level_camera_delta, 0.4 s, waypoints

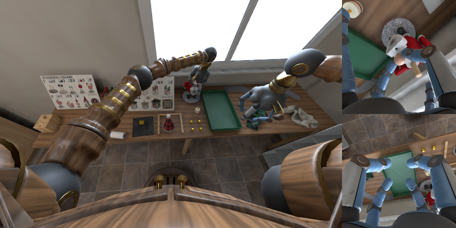R 401 493 317, -1 100 0, -57 0 82, 54, tips 0 -36 179, 37 0 179, 0 37 179, -37 0 179. L 196 633 691, -6 97 22, -100 -6 -3, 23, tips 0 22 178, 126 0 172, 0 -21 179, -125 0 172. Base. Head 0 57. Camera 869, 0 84 54, 100 0 0

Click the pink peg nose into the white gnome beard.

R500499501i500500500m500501500r499500500 L500524504501500501484t500496498i498500501m500506497r502500501 B501500500
